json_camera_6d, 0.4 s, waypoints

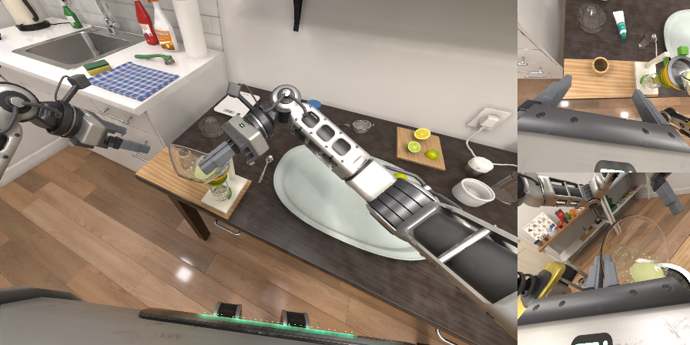R -107 -13 381, -78 63 -6, -47 -51 72, 5. L -342 -90 502, 37 12 92, 79 49 -38, 110. Base. Head 6 52. Camera 566, 0 -61 -79
{"right": {"position": [-0.107, -0.013, 0.381], "rotation": [-0.420, -0.592, -0.687, -0.467, -0.509, 0.723], "gripper": 0.005}, "left": {"position": [-0.342, -0.090, 0.502], "rotation": [0.494, -0.865, -0.087, 0.787, 0.487, -0.379], "gripper": 0.110}, "base": [0.000, 0.000, 0.000], "head": [0.106, 0.909]}

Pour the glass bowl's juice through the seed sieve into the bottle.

{"right": {"position": [-0.102, -0.029, 0.383], "rotation": [-0.370, -0.702, -0.608, -0.484, -0.413, 0.771], "gripper": 0.000}, "left": {"position": [-0.342, -0.090, 0.502], "rotation": [0.494, -0.865, -0.087, 0.787, 0.487, -0.379], "gripper": 0.110}, "base": [0.000, 0.000, 0.000], "head": [0.107, 0.909]}
